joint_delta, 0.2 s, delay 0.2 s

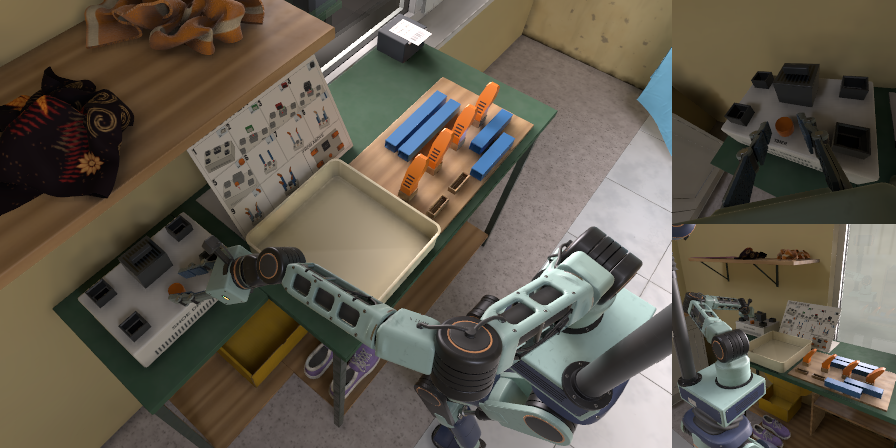R joints -81 73 -72 86 117 33 120, 648 489 134, 70 41 -59, 51 -86 1, 48. Torso joints 314. Base. Camera 101 635 1095, 36 -41 -84, -76 -66 0

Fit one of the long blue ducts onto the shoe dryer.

R463473434581349535503500 T499 B500500500
